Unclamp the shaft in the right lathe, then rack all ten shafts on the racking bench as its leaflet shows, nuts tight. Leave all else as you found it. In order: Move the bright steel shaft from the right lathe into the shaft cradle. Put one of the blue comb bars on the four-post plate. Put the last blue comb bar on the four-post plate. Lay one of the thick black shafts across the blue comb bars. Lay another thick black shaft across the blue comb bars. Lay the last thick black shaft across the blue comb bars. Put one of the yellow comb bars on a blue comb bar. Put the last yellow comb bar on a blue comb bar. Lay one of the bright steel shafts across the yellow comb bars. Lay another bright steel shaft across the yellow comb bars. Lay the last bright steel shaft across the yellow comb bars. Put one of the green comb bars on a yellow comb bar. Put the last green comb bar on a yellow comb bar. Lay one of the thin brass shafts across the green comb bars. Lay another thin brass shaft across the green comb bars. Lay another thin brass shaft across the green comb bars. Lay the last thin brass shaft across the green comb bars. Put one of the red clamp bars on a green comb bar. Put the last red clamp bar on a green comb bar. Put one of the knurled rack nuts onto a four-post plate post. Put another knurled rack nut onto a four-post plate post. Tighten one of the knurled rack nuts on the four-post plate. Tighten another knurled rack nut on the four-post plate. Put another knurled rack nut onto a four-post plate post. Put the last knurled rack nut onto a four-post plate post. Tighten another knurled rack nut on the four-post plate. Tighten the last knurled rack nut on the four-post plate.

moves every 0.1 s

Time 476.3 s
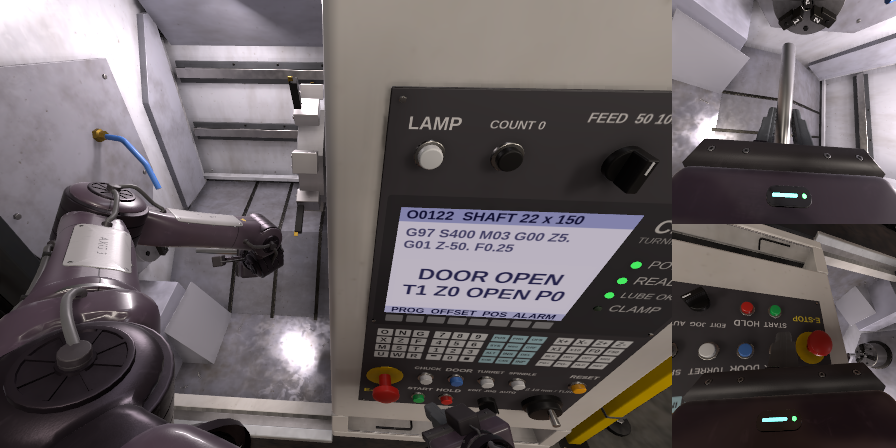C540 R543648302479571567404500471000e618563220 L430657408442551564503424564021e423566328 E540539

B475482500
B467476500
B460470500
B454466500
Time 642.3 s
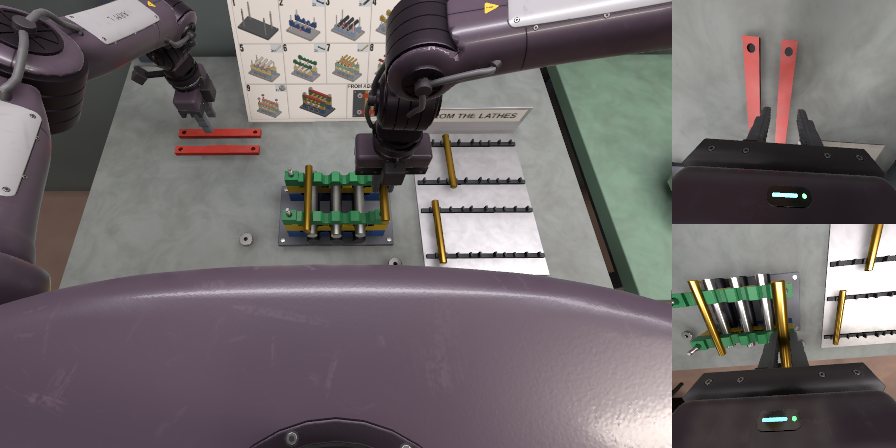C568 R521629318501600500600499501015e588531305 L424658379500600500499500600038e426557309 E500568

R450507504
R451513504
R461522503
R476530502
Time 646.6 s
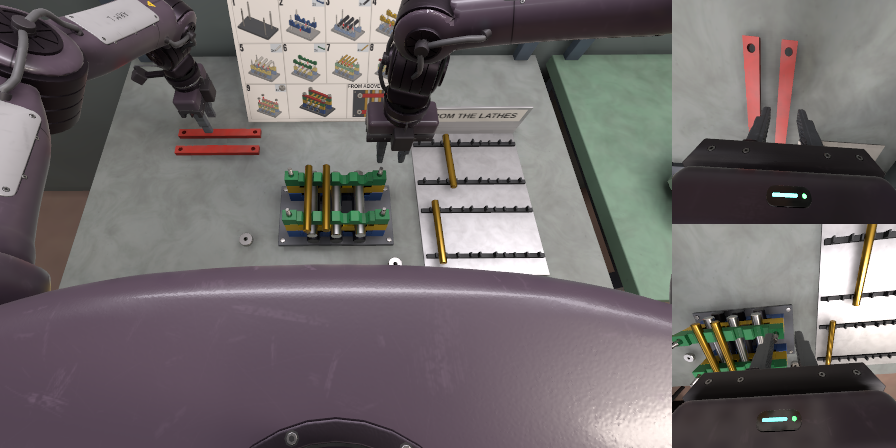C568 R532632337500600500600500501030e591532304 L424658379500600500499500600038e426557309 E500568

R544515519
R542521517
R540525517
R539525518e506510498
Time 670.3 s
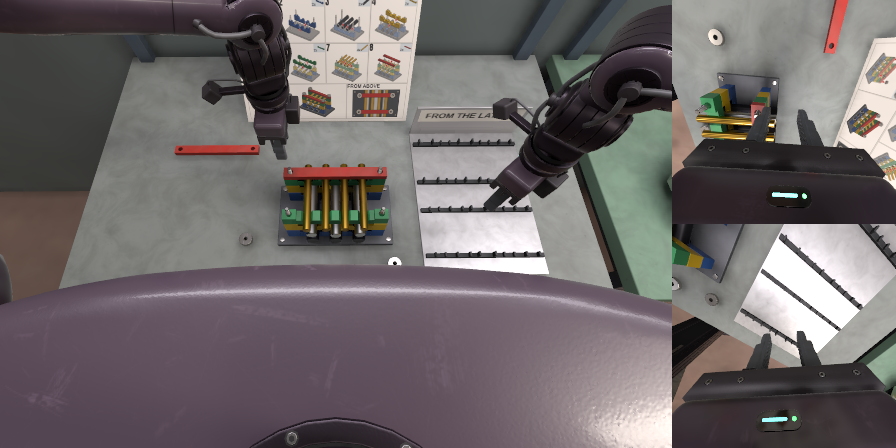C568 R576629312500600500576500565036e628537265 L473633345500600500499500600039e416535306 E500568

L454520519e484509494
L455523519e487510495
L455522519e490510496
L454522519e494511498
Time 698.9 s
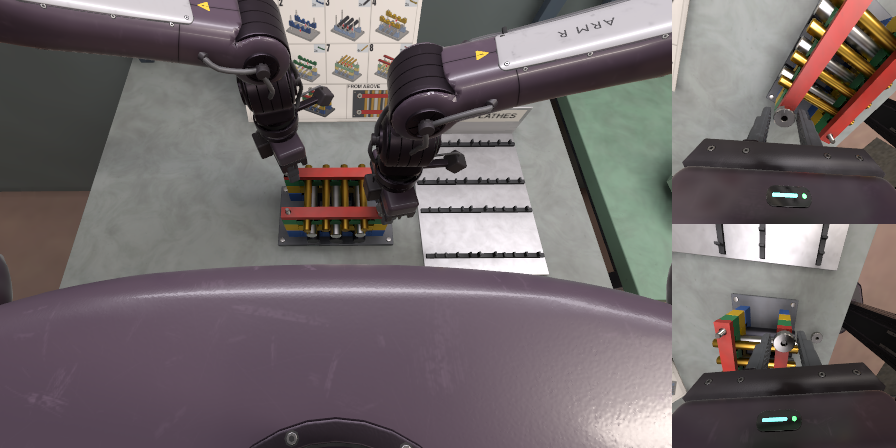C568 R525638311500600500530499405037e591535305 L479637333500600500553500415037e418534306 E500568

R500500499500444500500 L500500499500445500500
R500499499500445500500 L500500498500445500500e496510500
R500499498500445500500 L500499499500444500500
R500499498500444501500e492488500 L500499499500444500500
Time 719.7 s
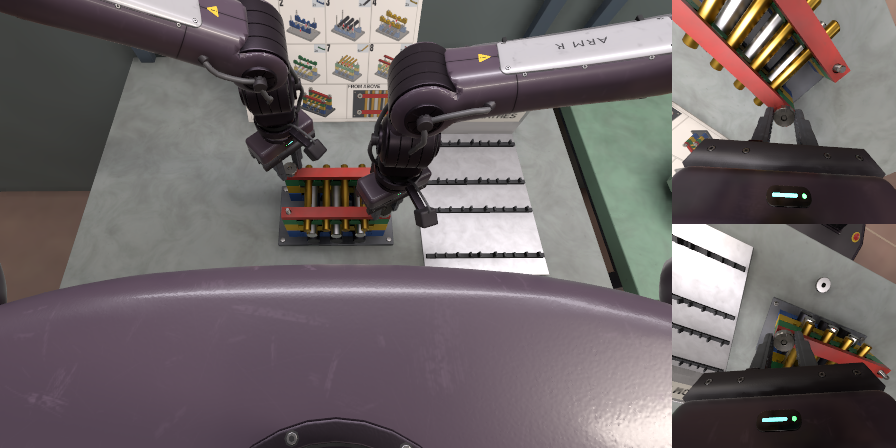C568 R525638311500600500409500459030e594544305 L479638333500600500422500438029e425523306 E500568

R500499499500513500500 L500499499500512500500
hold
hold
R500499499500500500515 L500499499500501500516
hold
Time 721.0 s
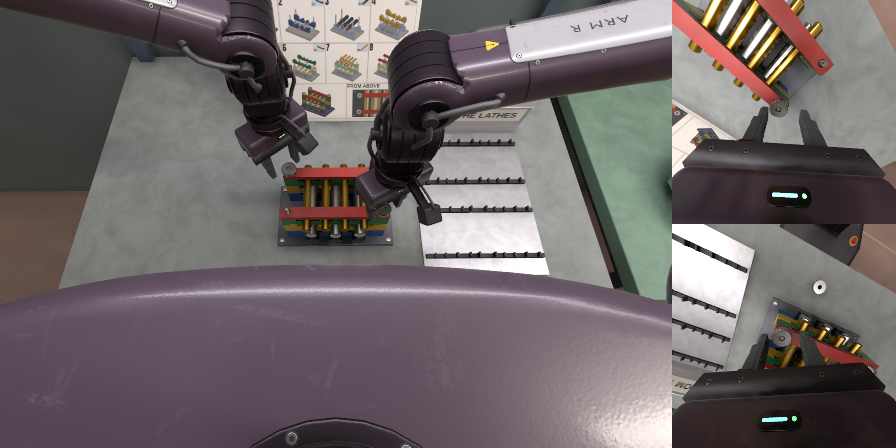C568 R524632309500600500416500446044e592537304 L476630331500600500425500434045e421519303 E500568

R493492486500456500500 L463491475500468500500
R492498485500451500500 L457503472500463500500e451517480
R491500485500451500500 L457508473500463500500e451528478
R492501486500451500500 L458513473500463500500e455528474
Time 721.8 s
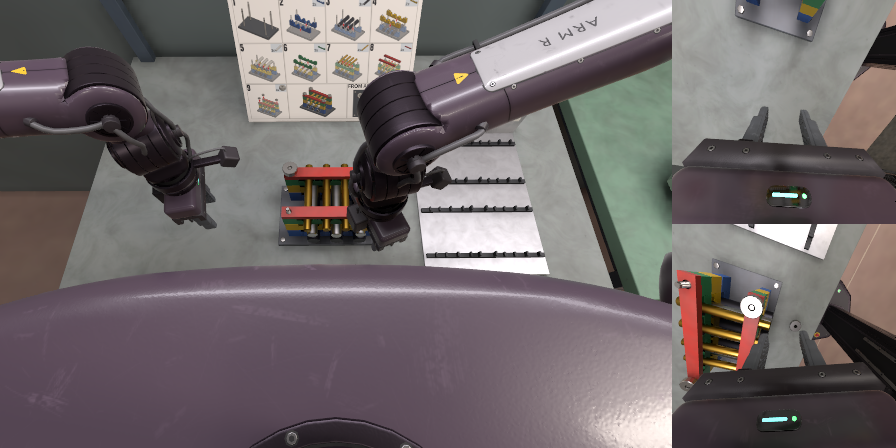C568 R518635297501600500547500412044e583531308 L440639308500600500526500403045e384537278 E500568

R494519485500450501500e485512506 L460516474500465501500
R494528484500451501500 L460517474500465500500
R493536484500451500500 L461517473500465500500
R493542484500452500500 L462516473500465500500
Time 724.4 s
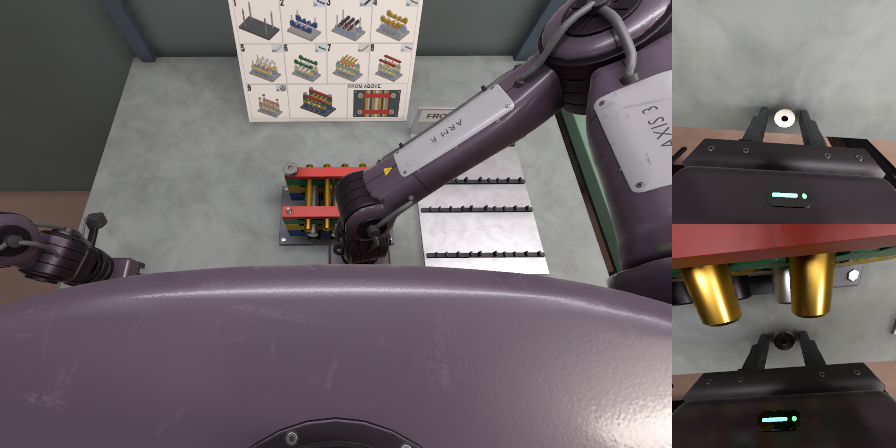C568 R513669288500600499600500501044e566553313 L397669281501600500600499501045e372548232 E500568

L502499499
L502499500
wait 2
L501499499
hold
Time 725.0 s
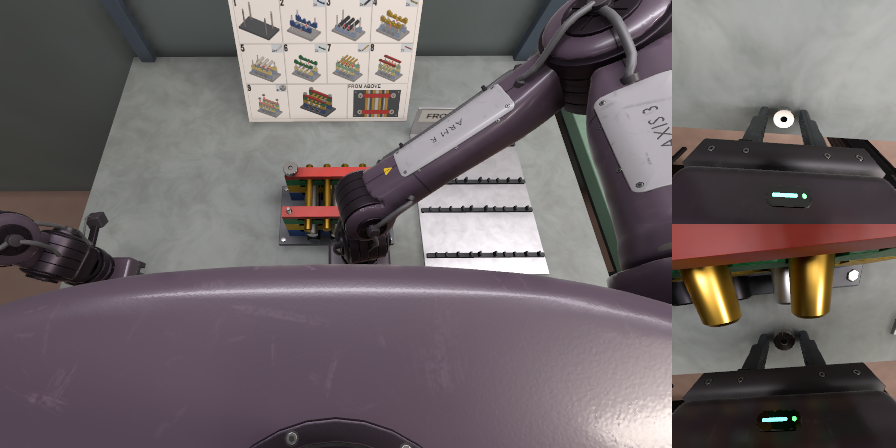C568 R513669288500600499600500501044e566553313 L397669281501600500600499501045e372548232 E500568

R501500499500500500478 L501499499500500500478
hold
hold
hold
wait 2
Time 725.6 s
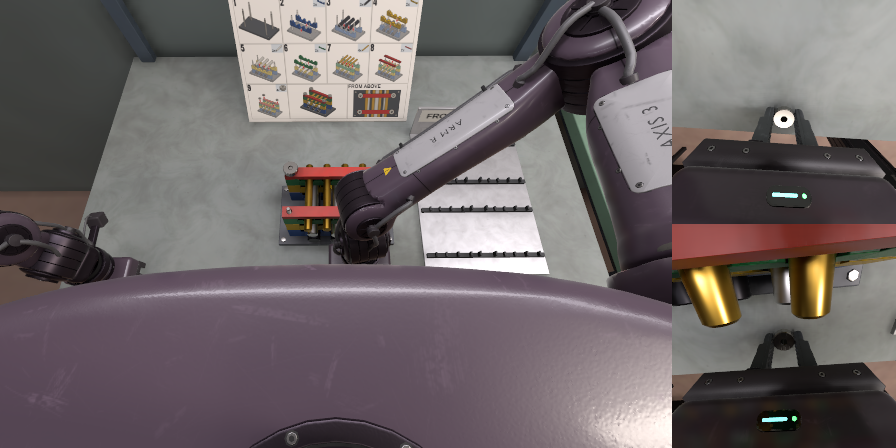C568 R513669288500600499600500501029e566553313 L397669281501600500600499501029e372548232 E500568

hold
L501499499500500501492
R501498500501500500492 L501498499
R501495500 L501495499500500500500
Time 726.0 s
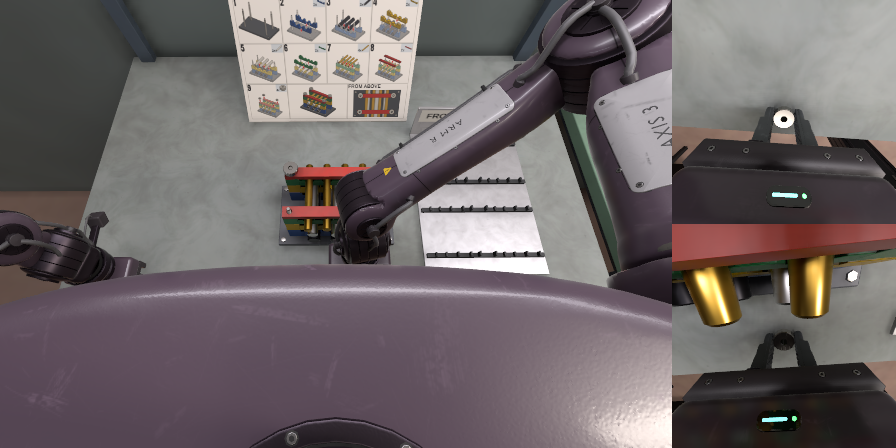C568 R513668288500600500600500501029e566553313 L397669281500600500600500501029e372548232 E500568

R501485500500498500500 L505488500500495500500
R502471503500493500500 L514478504500488500500
R504460509500485500500 L526473508500477500500
R505453513499478500500 L538475512500466500500
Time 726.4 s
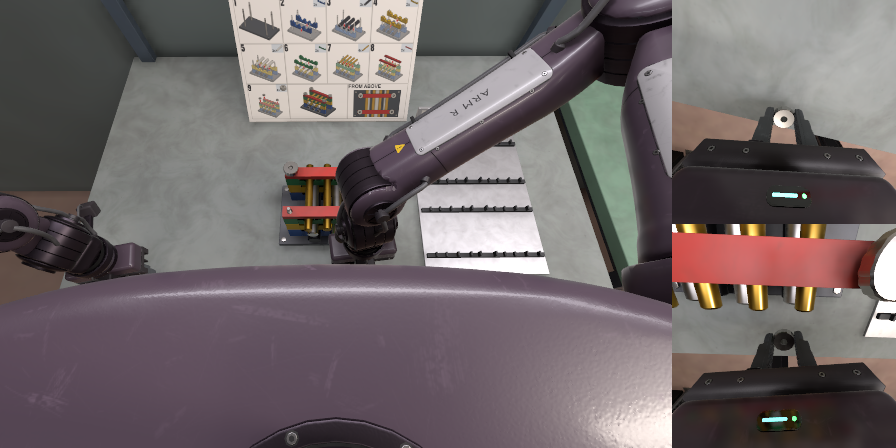C568 R514655291500600500598500517029e569543313 L405660284500600500596500527029e372548231 E500568

R506452517500473500500 L544478514500460500500
R507454519500469500500e513456489 L544479515500459500500
R507459522500465499500e513459488 L543479514500459500500
R508467526500459500500e511465486 L543479514500459500500
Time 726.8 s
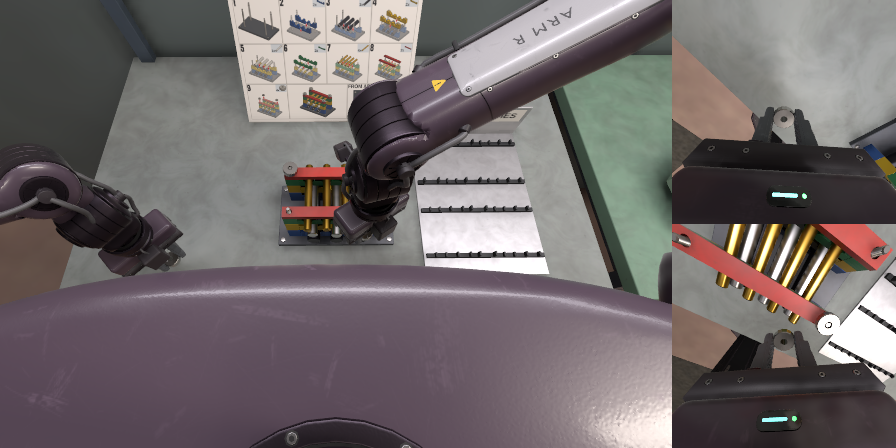C568 R516636300500600500578500563029e575525308 L424651291500600501563500577029e372550245 E500568

R509475529499454500500 L544479514500459500500
R509483530500452500500 L544479514500459500500e514496555
R510488530500451500500 L544479515500459500500e519495555
R510490531500450500500 L544478515500458500500e524494554
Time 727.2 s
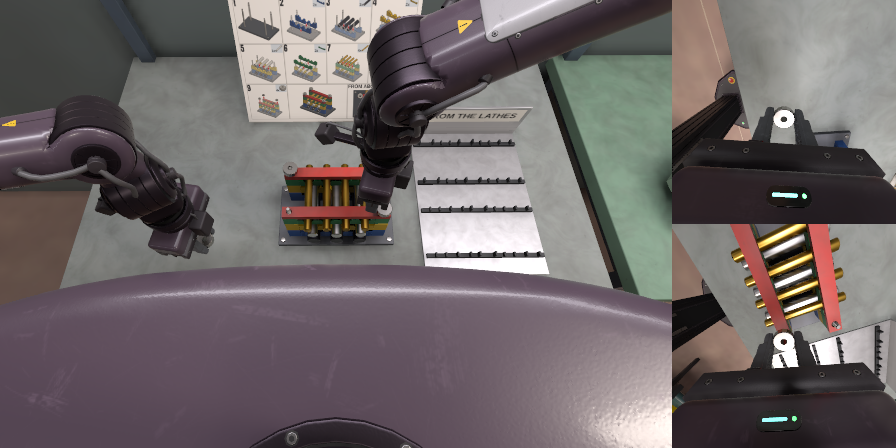C568 R520629314501600499516500599029e578514303 L443641298500600501507499600029e378549268 E500568

R509490531500449500500e497493496 L546478514499457499500e530484553
R509490531501449500500e501495497 L546478514500457499500e536474551
R511491531501449500500e505502500 L545478514500457500500e541470546
R511492531500450500500e508510503 L545478514500456500500e544469539
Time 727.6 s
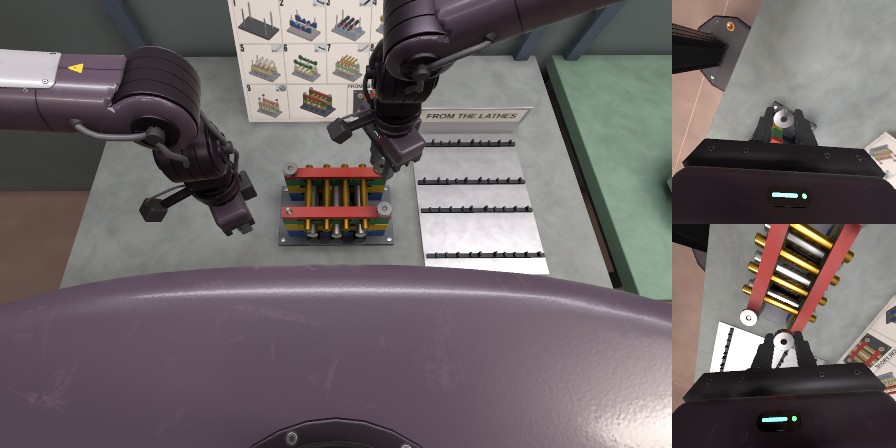C568 R524625328501600500443500582029e579511301 L462632304499600501445499584029e393539290 E500568

R509493526500457500500e503507503 L546478515500457500500e546468532
R505496514500475500500 L545479515500458500500e544476526
L538483512500463500500e535488519
L520491505500479499500
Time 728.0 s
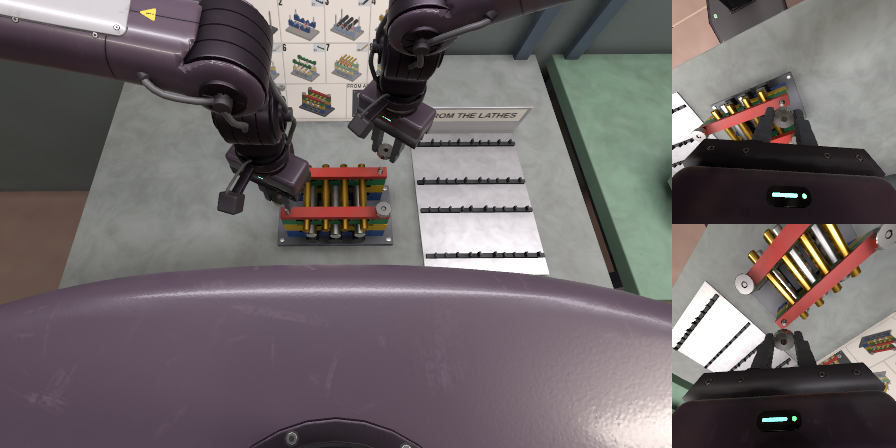C568 R525623333501600500420500561029e580512301 L479624310499600500409499541029e411528301 E500568

L505496500
hold
hold
hold
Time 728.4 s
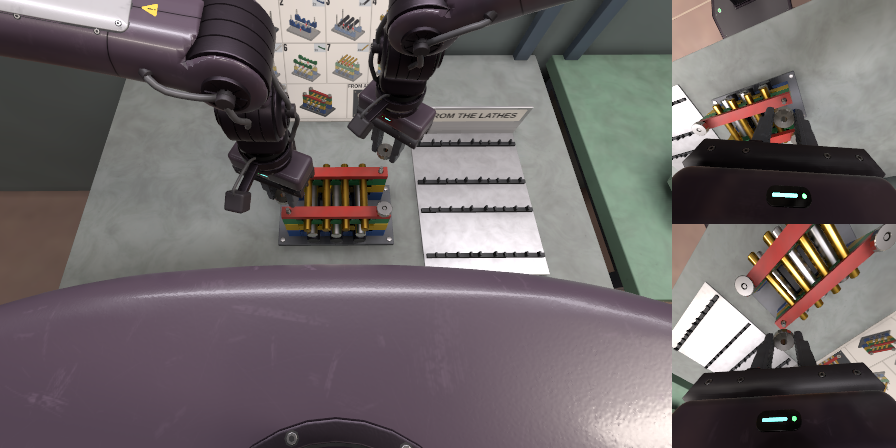C568 R525623333501600500421500561029e580512302 L480624310500600500408500540029e412528302 E500568

R501500499
L501500499
L500500499
hold
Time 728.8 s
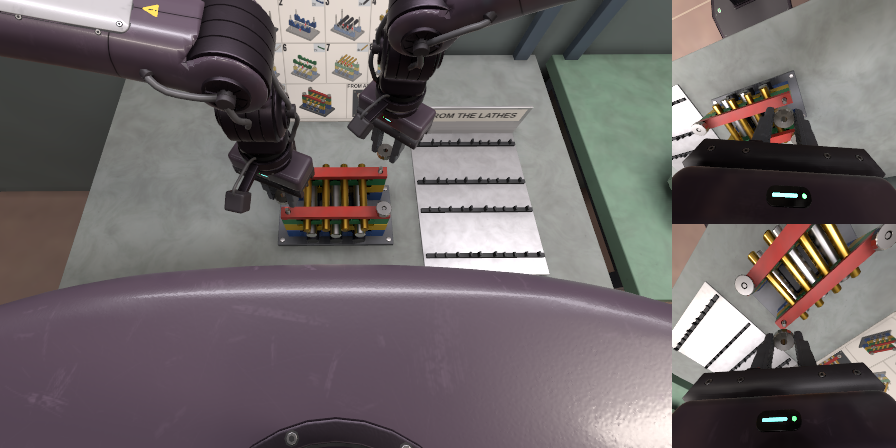C568 R525623333501600500421500561029e580513301 L479624310500600500408500540029e412528302 E500568

hold
hold
R500511499 L500511499
R501522499 L500522499
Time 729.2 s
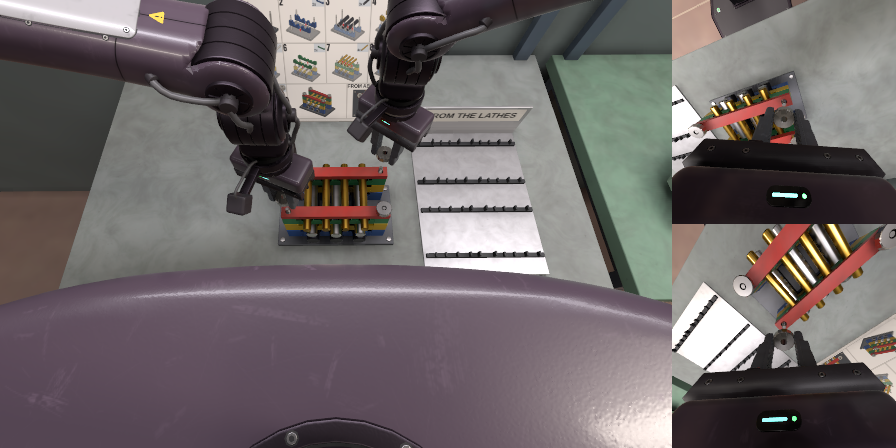C568 R525627334501600500421501561029e580514303 L479627311499600500408500540029e412530303 E500568

R501522499500500501500 L500522499
R500514499 L500514499
R500508498 L501508499
R500504498 L501504498
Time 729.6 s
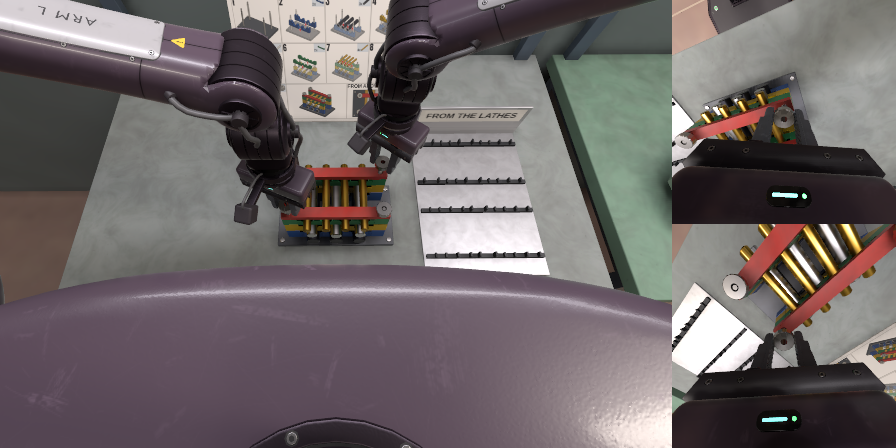C568 R525633333500600500421500561029e579518304 L480634310499600500408500540029e413534304 E500568

L500501498
hold
hold
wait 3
L499498498
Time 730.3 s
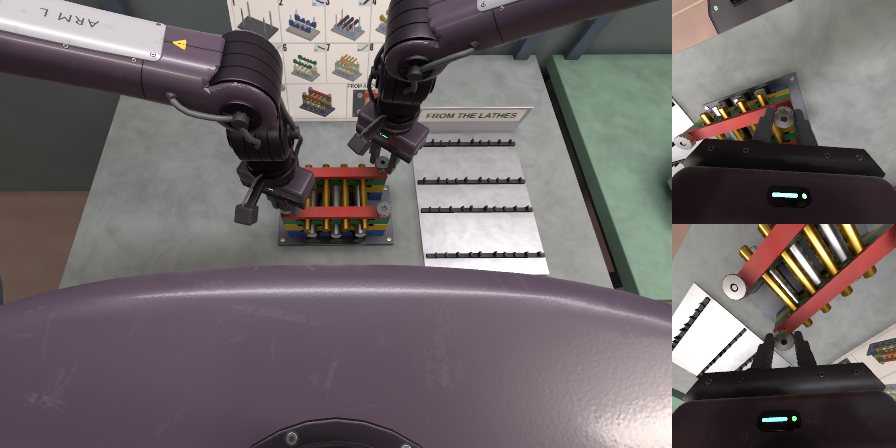C568 R525633333500600500421500561029e579518305 L479634310500600500408500540029e413534304 E500568

hold
L500499499
hold
hold
R500500499 L501500499500500499500
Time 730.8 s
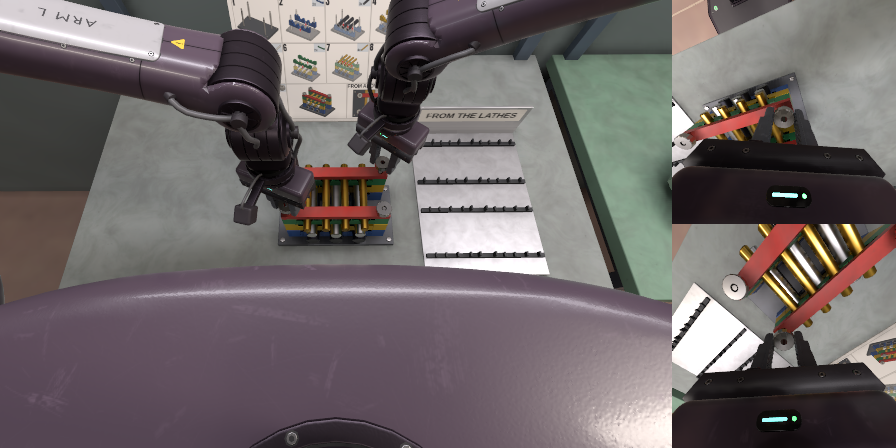C568 R525633333500600500421500561029e579518305 L479634310500600500408500540029e413534304 E500568

R500501499 L500501498
R500502499 L500502498
R500502499 L500502499
R500503498 L500503499
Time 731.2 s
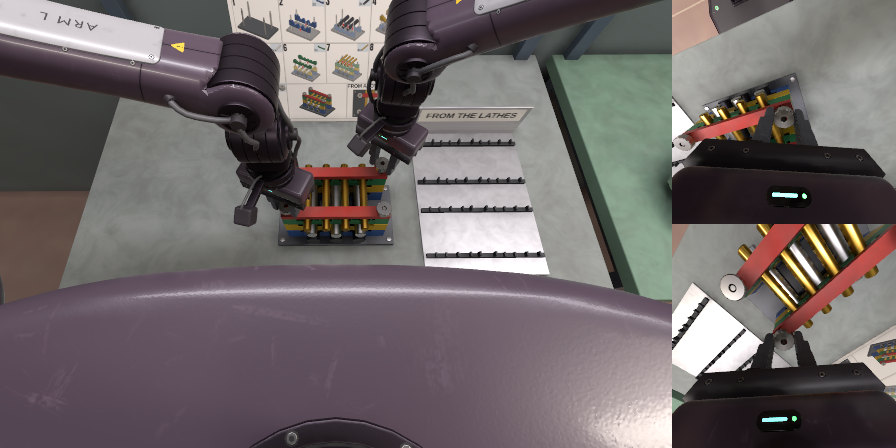C568 R525634333500600500421500561029e579519305 L479635310500600500408500540029e413535304 E500568

R500504498 L500504499
R500504499 L501504499
R500504499 L501504499
L500503499
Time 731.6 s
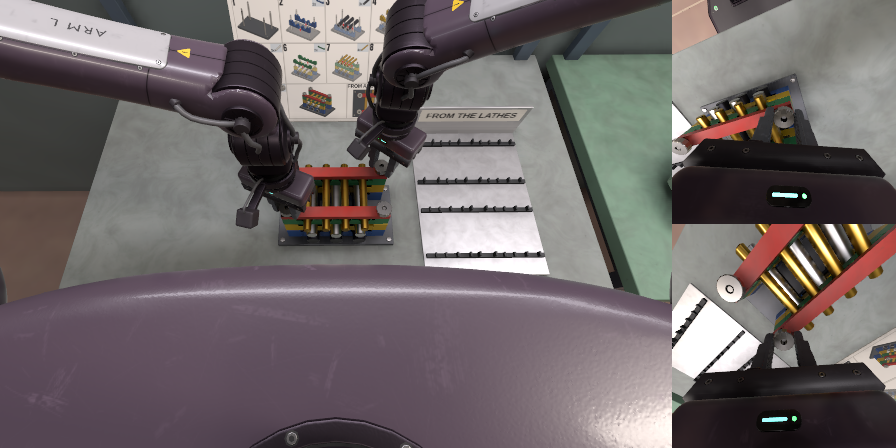C568 R525636333500600500421500561029e578520306 L479637310500600500408500540029e413536304 E500568

hold
hold
R500500499500523500500 L500501499500523500500e503494501
R500500498500547500500e513523504 L500501500500547500500
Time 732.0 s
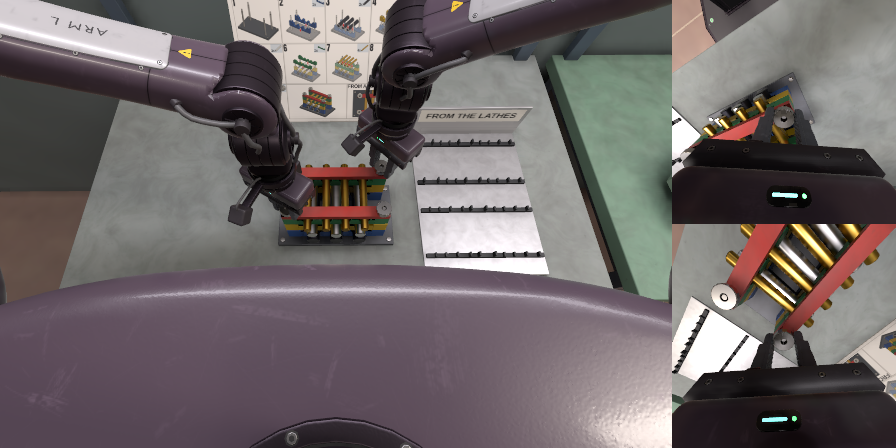C568 R525637334501600500437500578028e579522306 L479637310500600500420500560029e414535305 E500568

R500500498500555500500 L500501500501555499500
R500500498500556501500 L500501500501556499500e506491500
R500500499500556501500 L500501500501556500500
R500500499500556500500 L501501500500556500500e508489501
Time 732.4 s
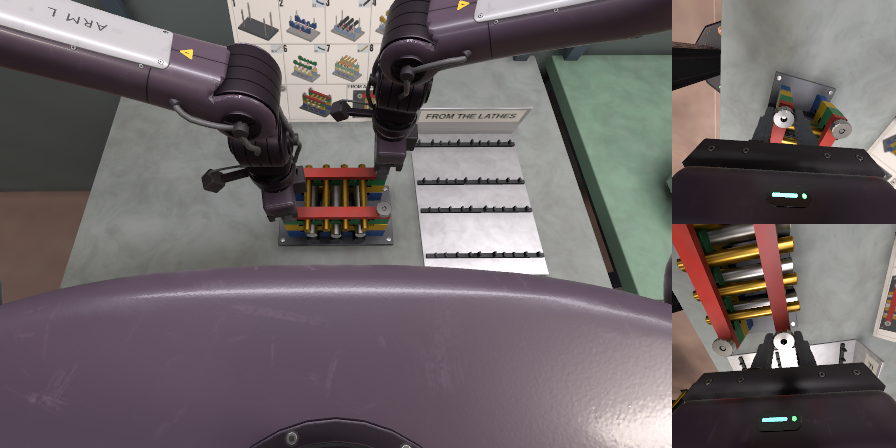C568 R525637333500600500516500599028e584530307 L479637311500600500492500600029e415531305 E500568

R500500499500556500500 L501501500500556500500
R500500499500556500500e504511500 L501501500501556500500e508489501
R500500499500555500500e501508501 L501501500501556499500
R500500499500555500500 L501501500501556499500
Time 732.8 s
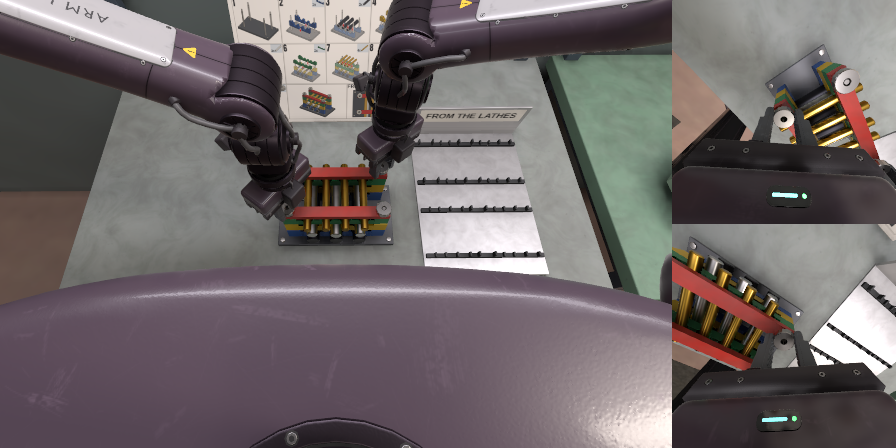C568 R525637333500600500585500553028e586535307 L479637311500600500569500573029e419525304 E500568

R500500499501556500500 L501501500501556500500e510488500
R500500499501556500500 L501501500501556500500
R500500499500555500500e500507501 L501501500501556499500e505496500
R500500499500555500500e497500501 L501501499501556499500
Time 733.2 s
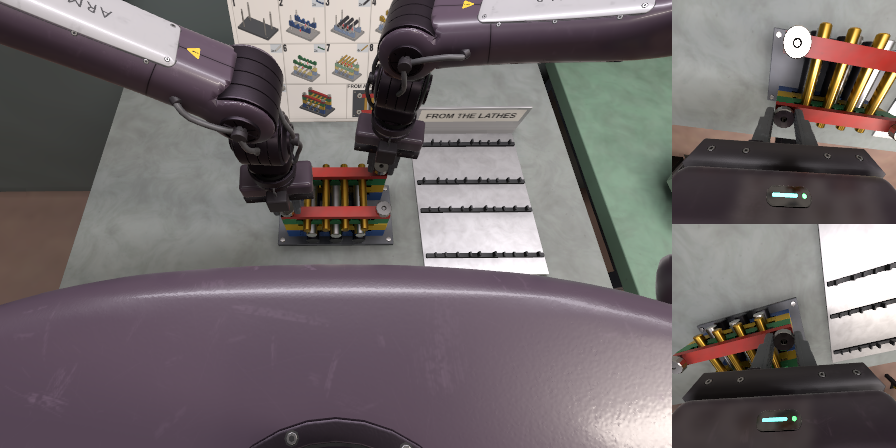C568 R525637333500600500596500472028e588540307 L479637311500600500600500497029e422521304 E500568

R500500499500556500500e497497501 L501501499501556499500e502500500
R500500499500556500500 L501501499500556500500e499506502
R500500499500556500500e497499501 L501501499500556500500
R500500499500556500500 L501501499500556499500e500502501
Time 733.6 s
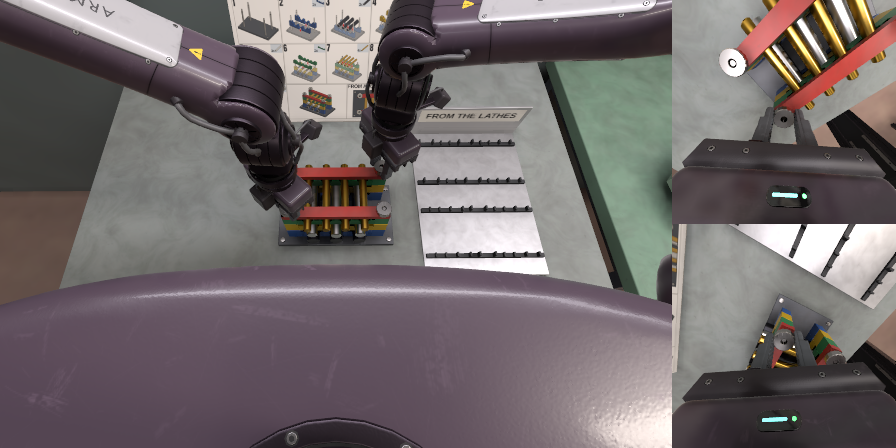C568 R525637333500600500543500410028e588539307 L480637311500600500564500423029e423520304 E500568

R500500499500555500500e497500501 L501501499500556499500
R500500499500555500500e498500501 L501501499501556499500e498503500
R501500499500556500500e497502501 L501501499501556499500
R501500499500556500500e498501501 L501501499500556500500e499504502
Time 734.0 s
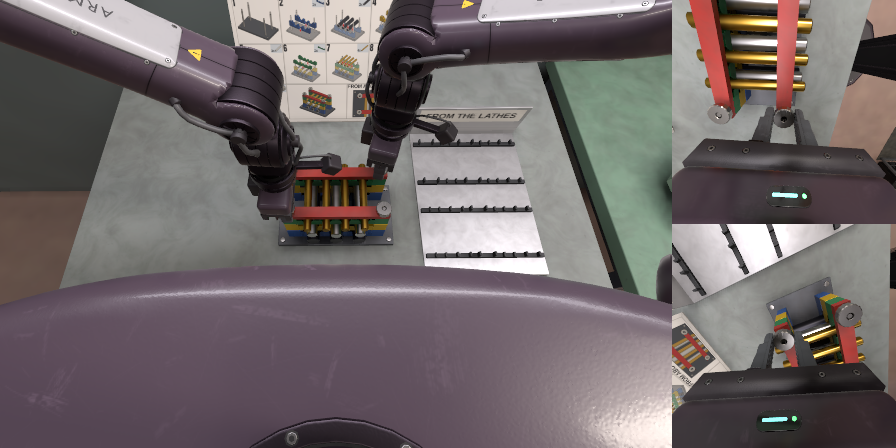C568 R525637333500600500461500408028e588540307 L480637311500600500486500401029e423520304 E500568

R501500499500555500500 L501501499500556500500
R501500499500555500500e497502501 L500501499500556499500
R501500499500556500500e497499501 L500501499501556500500e507493499
R501500499500552500500 L500501499501552500500
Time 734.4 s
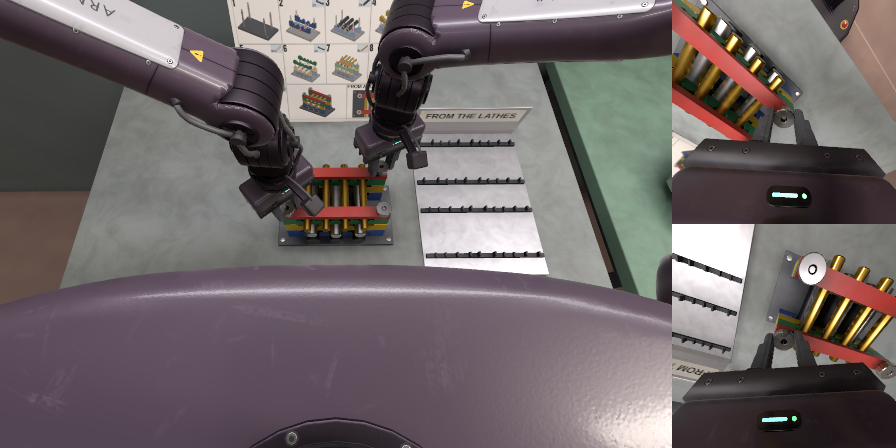C568 R525637334500600500406500467028e588539307 L479637310500600500417500444029e424518304 E500568

R501500499500532500500 L500501499500533500500
R501500499500511500500 L501501499500512500500
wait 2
L500499499
hold
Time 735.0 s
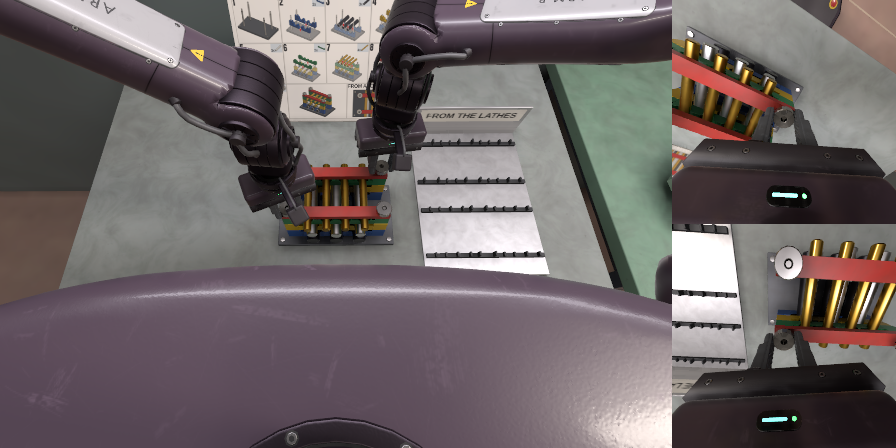C568 R525637334500600500401500485028e589541307 L479637310500600500408500461029e425516303 E500568

hold
hold
R500500499500500499510 L500500499500500500510
R500500499500500499509 L500500499500500500509
R500500499500500500500
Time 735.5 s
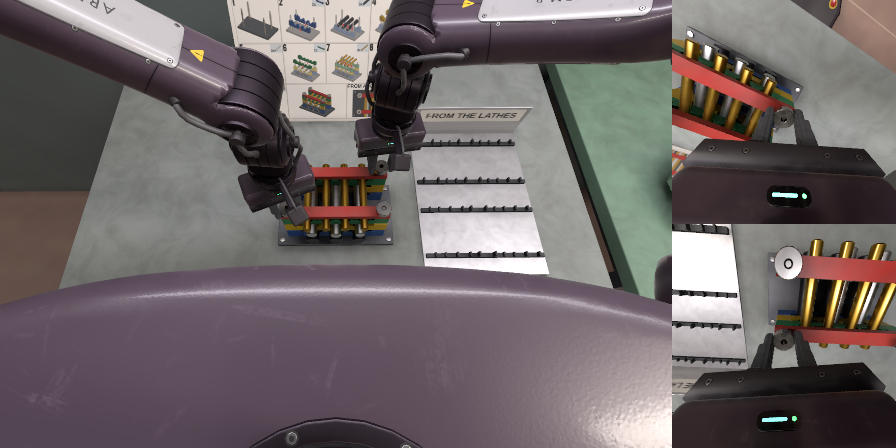C568 R525637334500600500401500485028e588541307 L479637310500600500408500461031e425516303 E500568

hold
hold
L501499499
R500499498500499500500 L501499499500499500500
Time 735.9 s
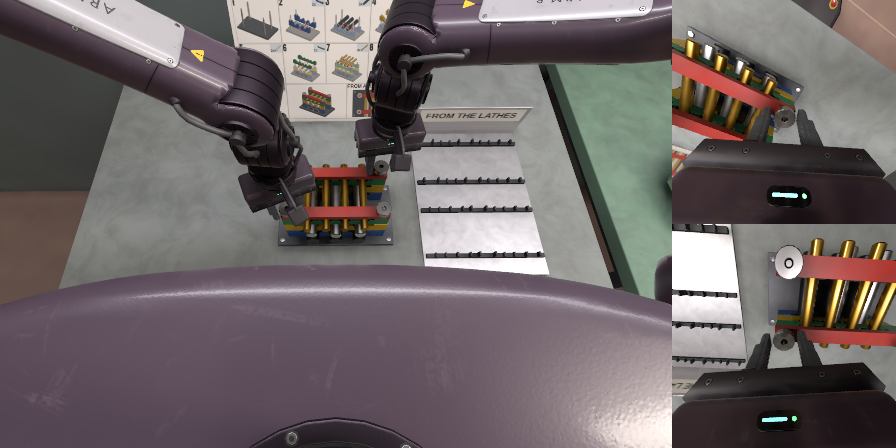C568 R525637333500600500401500485037e588541307 L480637310500600500408500461038e425517303 E500568

R500499498500481500500 L500500499500481500500
R500499499500459500500 L500501499500459500500
R499499499500447500500e495487501 L500500499500447500500
R499499499500445500500 L500500499500445500500
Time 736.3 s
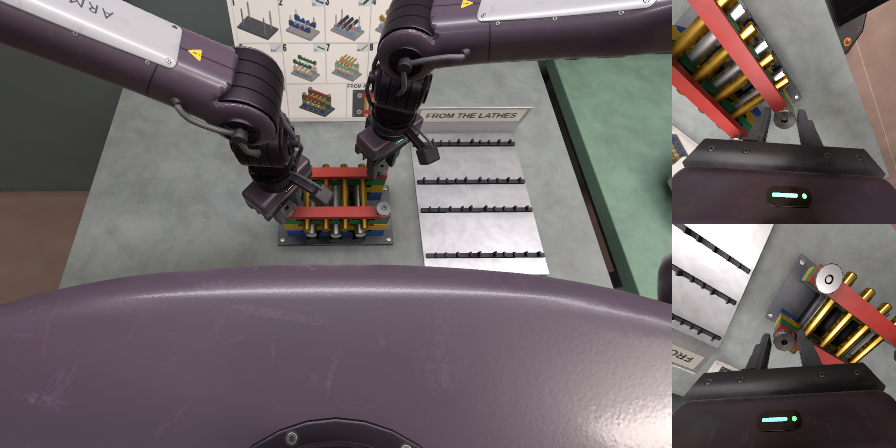C568 R525637333500600500428500430037e587538307 L480637310500600500447500415038e422521304 E500568

R500499498500445500500 L499500500500445500500
R500499498500445500500e494488500 L500499499500445500500e493510501
R501499499500444500500 L500499499500444500500
R501499499500444500500e493486500 L500499499500444501500
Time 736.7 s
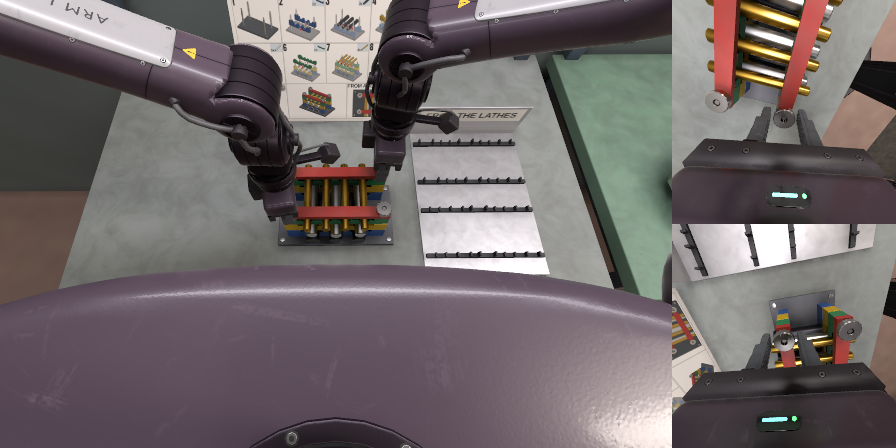C568 R525637333500600500504500400037e585533307 L479637311501600500528500404038e418526304 E500568

R500500499500445500500 L500500499500444500500
R500500499500445500500 L500500499500445500500
R500499499500445500500e492485499 L499500499500445500500
R500499499500444501500 L500499499500445500500
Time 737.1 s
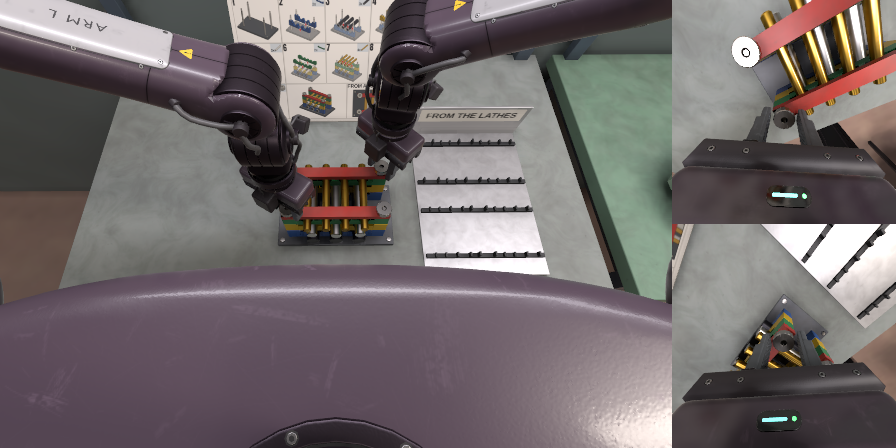C568 R525637333500600500577500436037e582527307 L479637311501600500590499457038e415532304 E500568

R500499499500444500500e495495500 L501499498500444500500e498509501
R500499499500445500500e498501501 L500500499500444501500
R500500499500445500500e499502501 L501500499499445501500
R501500499500444500500e500503501 L501500499499445500500
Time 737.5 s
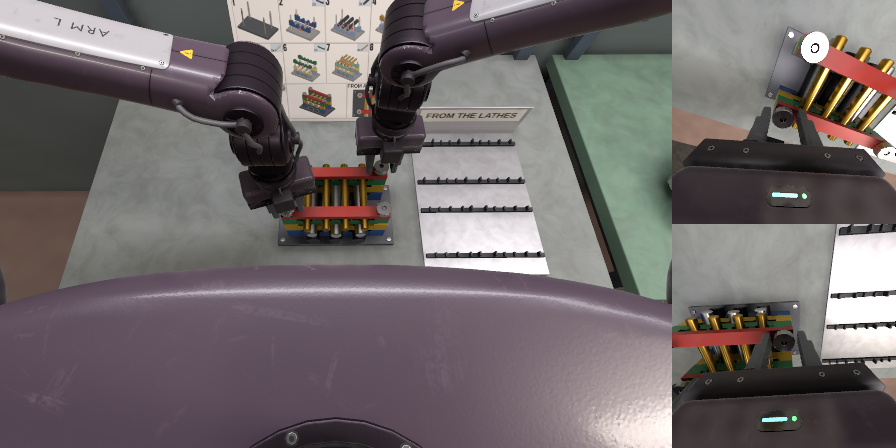C568 R525637333500600500599500515037e581525307 L480637311500600499592500539038e414536304 E500568

R500499499500444500500 L500499499500444500500
R500499499500445500500e500502501 L499499499500444500500
R500499498500445500500 L499500498500445500500
R500500498500444500500e500502501 L501500499500445501500e500508500
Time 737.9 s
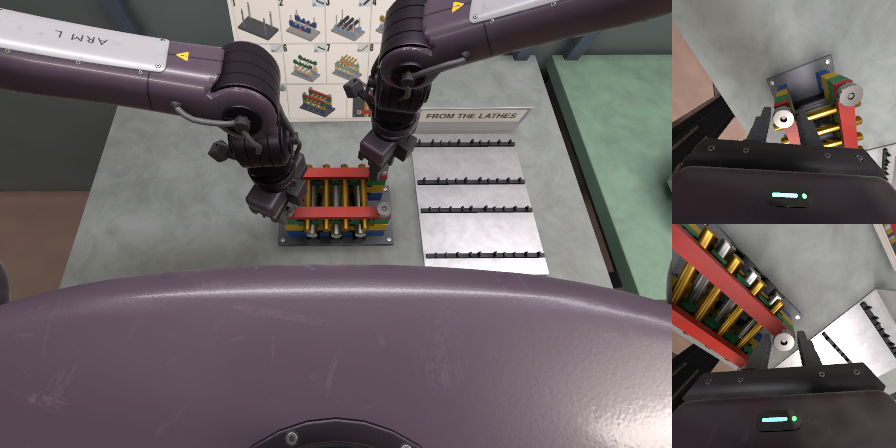C568 R525637333501600500554500584037e581525307 L479638310501600500532500595038e411541304 E500568

R500499499500444501500e500502500 L501499499500444501500e503497502
R501500499499445500500e500503501 L501499499500444500500e502497501
R501499499500445500500e499503501 L501499499500445500500
R500500499500444500500e499501501 L500500499499445500500e501499500
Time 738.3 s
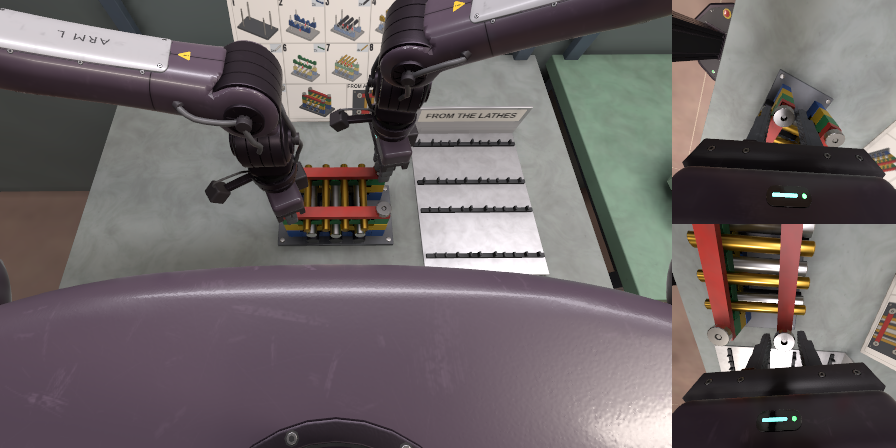C568 R525637333500600500474500596037e581525306 L480637311500600500451500587038e412541304 E500568

R500499499500444500500 L500500499499444500500e502497501
R500499499500446500500 L500499499500445500500
R500499499500464500500 L499500498500463500500
R500499499500486500500 L500500498500486500500
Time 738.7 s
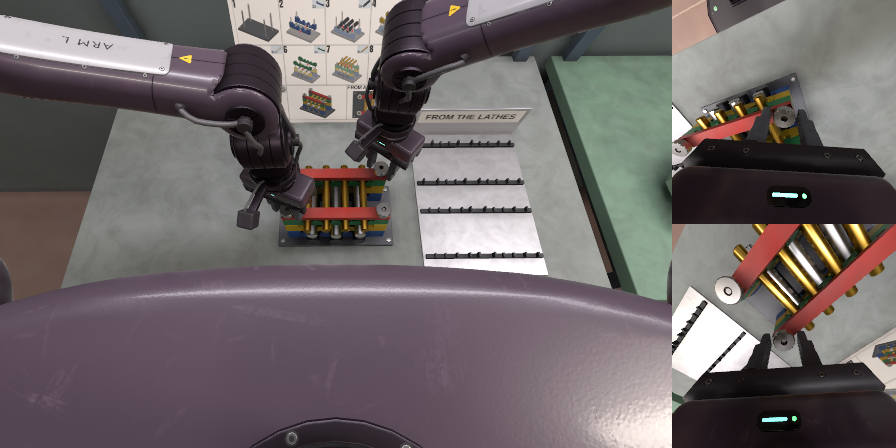C568 R525638333500600500421500562037e578522306 L479639311501600500408501540038e411543304 E500568

L500499499
hold
R501500499500500500484 L500499499500500500484
hold
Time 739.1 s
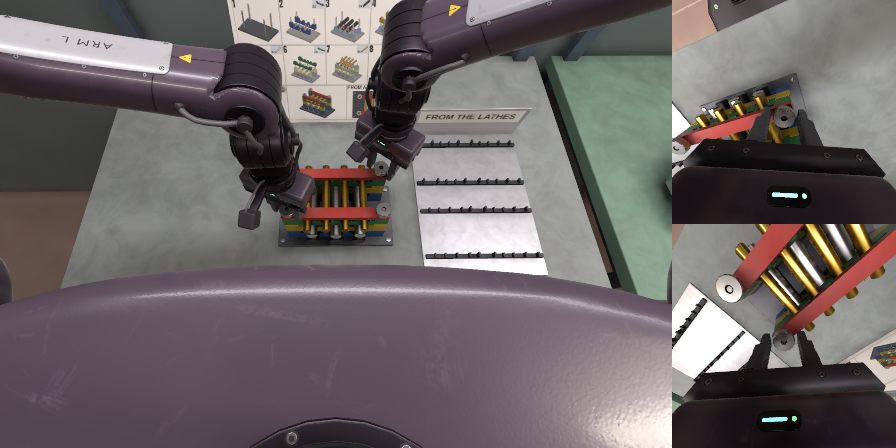C568 R525638333500600500420500561037e578522306 L479638311500600500408500539038e411543304 E500568

hold
hold
R500499498
hold
R500499498500502500500 L500500499500502500500
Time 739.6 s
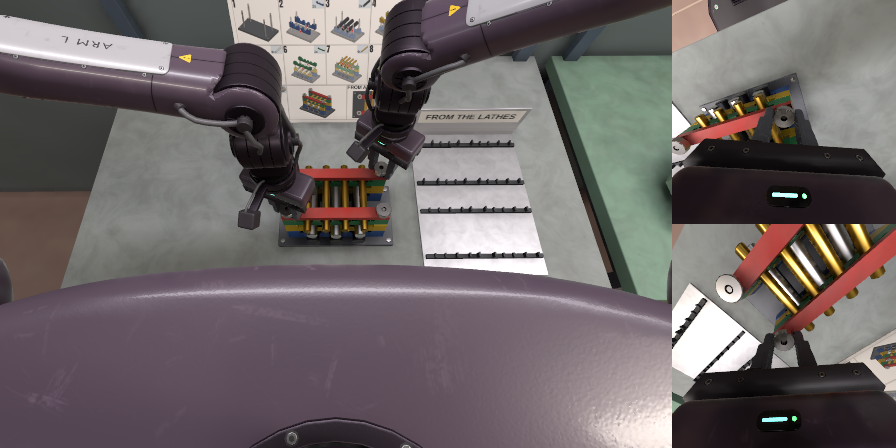C568 R525638333500600500421500561029e578522306 L479638310500600500408501539029e411543304 E500568

R500499498500519500490 L500500499500519500490
R500499498500541500500 L500500499501541500500
R500499498500553500500 L500500499501553500500e503491501
R500499498500556500500 L500500499500555500500
